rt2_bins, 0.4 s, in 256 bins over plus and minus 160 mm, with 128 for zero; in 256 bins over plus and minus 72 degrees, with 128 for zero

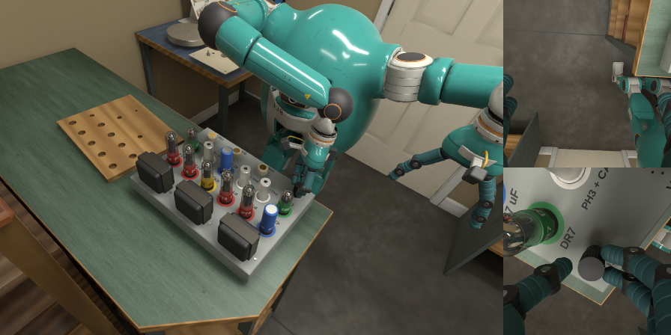R 343 159 95, 15 0 -99, -84 -53 -13, 26, tips 0 -22 145, 12 20 146, -12 21 147. L 342 401 273, 0 0 -100, 0 -100 0, 126, tips 0 75 145, 12 -74 147, -12 -74 147. Base. Camera 824 298 650, -59 -35 -73, -61 79 11

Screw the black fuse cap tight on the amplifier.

0 126 129 127 118 132 203 203 128 128 128 128 128 128 128 128 128 128 128 128 128 128 128 0 128 128 128 128 128 128 128 128 128 128 128 128
